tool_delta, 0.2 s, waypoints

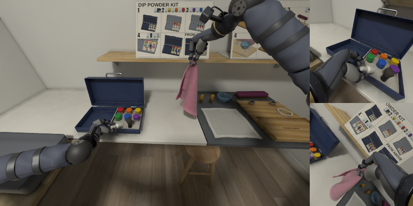R 169 134 498, -7 99 16, -38 -17 91, 0, tips 12 40 125, 23 48 124, 7 52 127, -10 43 56, -22 42 51. L -228 443 389, 45 65 61, 73 12 -67, 30, tips 15 -24 125, 24 -69 126, 6 -69 125, -10 -40 66, -21 -39 60. Base. Head -4 36. Camera 498, 0 59 81, 100 0 0

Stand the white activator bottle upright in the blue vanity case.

R500500500t510547471i494482489m496474483r500500500l500500500 L500500500500500500493t500494500i500505500m500504500r500500500l500500500 B500500500
